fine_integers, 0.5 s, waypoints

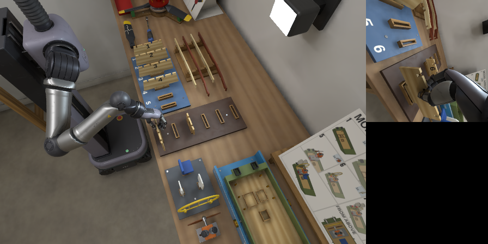R 331 -404 67, -2 -36 -93, 100 4 -3, 1, tips 13 33 104, 17 47 103, 4 46 101, -10 55 102. Base. Camera 333 -822 843, 12 46 -88, 95 -32 -4
33140,-40438,6727,19829,20761,-4063,135,1333,3287,10425,1747,4727,10326,397,4638,10120,-1039,5519,10223,0,0,0

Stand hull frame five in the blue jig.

33587,-39433,14841,18702,21682,-3934,0,1368,4386,10055,1758,4255,10123,410,4170,9862,-1041,5512,10226,9,-40,1
